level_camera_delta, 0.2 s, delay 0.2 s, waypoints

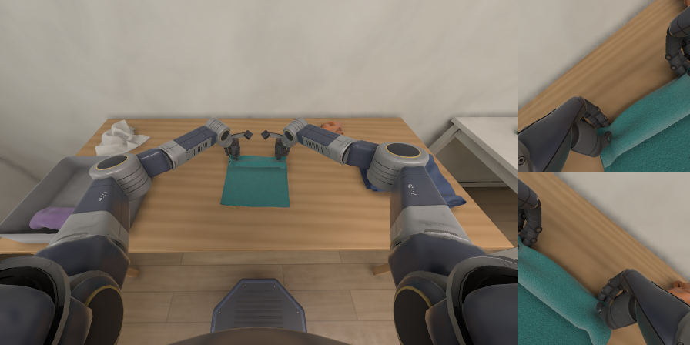R 92 596 559, -7 98 -16, -6 15 99, 2, tips 17 42 121, 20 59 124, 4 59 124, -13 56 122, -27 58 109. L -105 596 559, 7 99 -15, -6 -15 -99, 4, tips 17 -39 122, 21 -58 125, 4 -58 125, -13 -55 122, -28 -57 109. Base. Head 0 52. Camera 1426, 0 79 62, 100 0 0

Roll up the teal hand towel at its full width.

R500476484535503503498t500508498i500492498m500496500r500499500l500499500 L499477484534497498496t500489496i499509497m500503499r500500500l500500500 B500500500 E501500
